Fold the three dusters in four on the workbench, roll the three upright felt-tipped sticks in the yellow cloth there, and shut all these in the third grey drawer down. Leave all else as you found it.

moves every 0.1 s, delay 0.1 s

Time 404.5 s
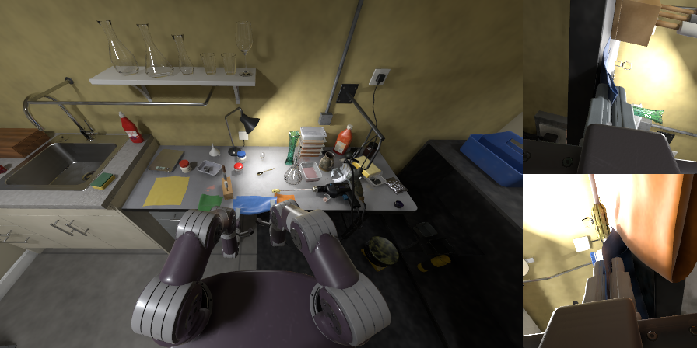C548 R519713386496518598501598482007e525634322 L470717376506513599501401513006e469641321 E500548

L502500499500500500540
L501500499500500500540
L501500499500500500526
hold
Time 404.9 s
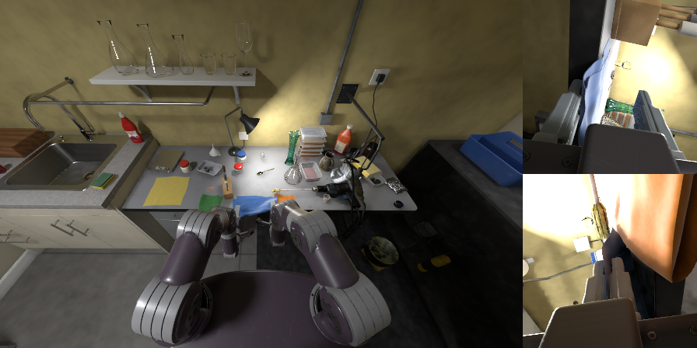C548 R519713386496518598501598482007e525634322 L470717376506514599501401514071e469641321 E500548

hold
hold
L501502499
L501503497
L501502490
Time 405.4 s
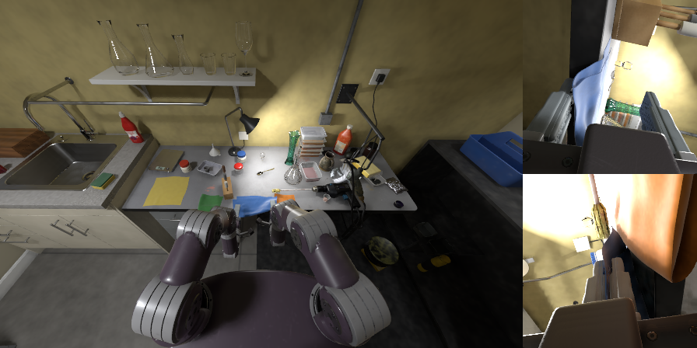C548 R519713386496518598501598482007e525634322 L470718376506514599501401514073e469641321 E500548

L501501483500500500497
L500501477
L497500473500500501497
L490498473498499503500
